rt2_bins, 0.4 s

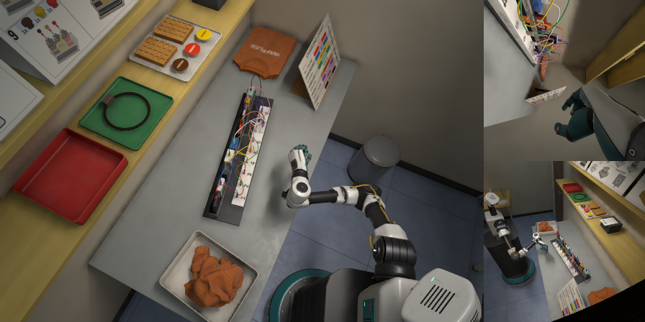R 304 -589 211, -52 -77 -38, 75 -62 24, 17, tips 15 25 125, 15 69 125, 6 44 74, -10 40 66, -21 39 59. Base. Camera 471 79 1352, 7 -45 -89, -98 -19 2

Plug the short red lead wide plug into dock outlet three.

0 103 117 127 90 143 119 150 128 124 128 128 132 128 128 128 128 128 128 128 128 128 128 128 128 128
